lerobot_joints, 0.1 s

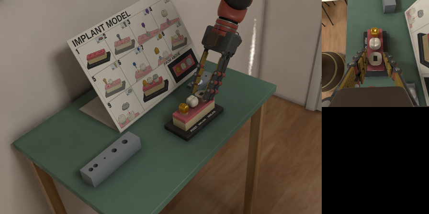R joints 17 55 40 47 43 57 -135, 699 -40 88, 1 59 -81, 100 -3 0, 41. Torso joints 418. Camera 170 646 747, 55 -54 -64, -74 -66 -9
{"j1.pos": 17.1, "j2.pos": 54.8, "j3.pos": 40.4, "j4.pos": 46.8, "j5.pos": 42.6, "j6.pos": 57.3, "j7.pos": -135.3, "grip.pos": 31, "t1.pos": 418.3}

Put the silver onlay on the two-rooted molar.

{"j1.pos": 17.0, "j2.pos": 52.5, "j3.pos": 40.3, "j4.pos": 48.2, "j5.pos": 41.7, "j6.pos": 57.9, "j7.pos": -133.4, "grip.pos": 33, "t1.pos": 418.4}
